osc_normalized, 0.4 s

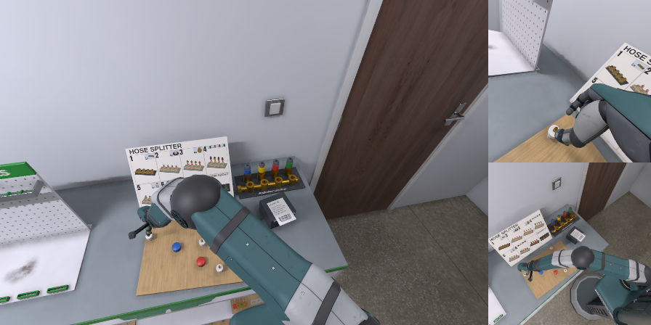R 469 541 96, -12 22 -97, 84 54 2, 21, tips 15 22 124, 16 71 125, 6 44 74. Base. Camera 20 172 928, 69 -1 -72, -2 -100 0

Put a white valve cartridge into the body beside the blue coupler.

[-0.010, 0.016, 0.000, 0.002, 0.003, 0.011, 0.57, 0.000, 0.000, 0.000, 0.000, 0.000, 0.000, 0.000, 0.000, 0.000, 0.000, 0.000, 0.000]
